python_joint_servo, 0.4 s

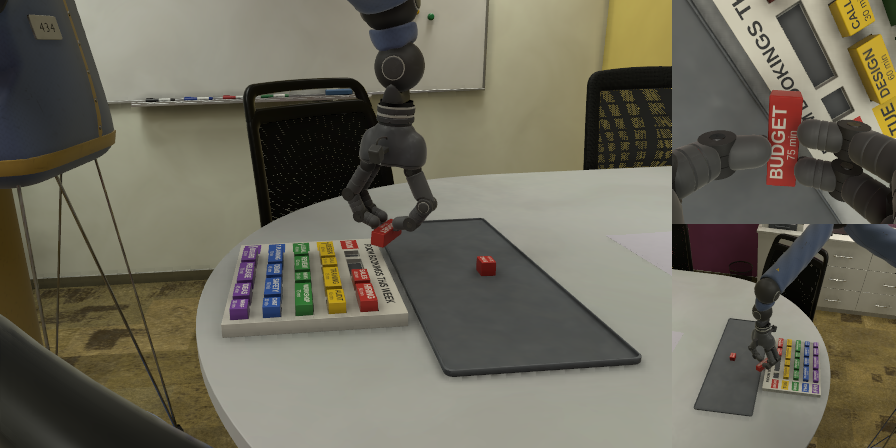R joints 108 31 -126 104 -59 14 9, 744 -159 73, -7 7 -100, -88 47 9, 17, tips 0 -21 159, 15 18 160, -15 19 160. Torso joints 638. Base. Camera 691 -1073 359, -4 96 -29, 100 3 -3
arm.servo_j([1.892, 0.543, -2.200, 1.813, -1.023, 0.243, 0.158])
arm.gripper.move(0.017)
arm.move_thumb(0.000, -0.021, 0.159)
arm.move_index(0.015, 0.018, 0.160)
arm.move_middle(-0.015, 0.019, 0.160)
torso.move(0.638)
base.move(0.000, 0.000, 0.000)

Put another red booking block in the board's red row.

arm.servo_j([1.883, 0.623, -2.179, 1.898, -1.112, 0.219, -0.379])
arm.gripper.move(0.002)
arm.move_thumb(0.000, -0.018, 0.157)
arm.move_index(0.015, 0.016, 0.159)
arm.move_middle(-0.015, 0.017, 0.159)
